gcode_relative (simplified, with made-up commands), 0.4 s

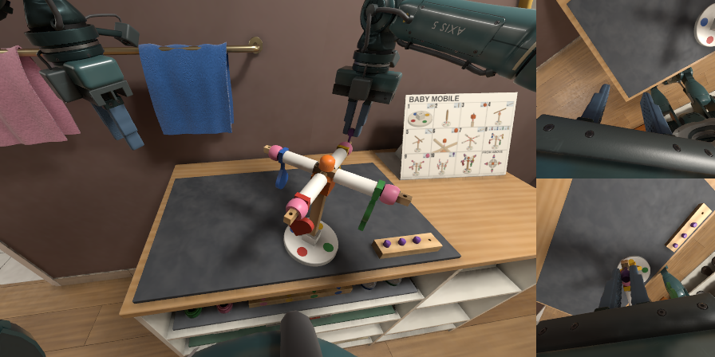R 565 -129 1120, 0 1 -100, -48 -88 0, 13. L 402 290 1160, 8 -4 -100, -50 -87 -1, 48. Base. Head 7 39. Camera 115 10 1323, 77 9 -63, 12 -99 0

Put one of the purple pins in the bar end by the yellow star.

T1 G91 G1 X-1.3 Y0.5 Z-1.9 A0.0 B0.0 C0.0 S0.0
